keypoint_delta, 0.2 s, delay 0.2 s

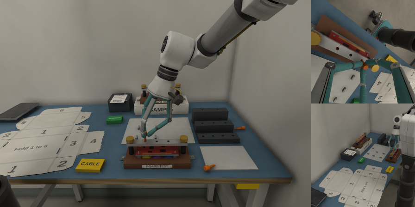R -43 332 499, -34 94 -2, -94 -34 -4, 10, tips 0 -8 197, 12 6 199, -11 6 199. Base. Camera 435, -2 41 91, 100 4 0

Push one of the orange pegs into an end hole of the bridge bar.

R500502500505502500496499500t500499500i501501500m498501500 B500500500
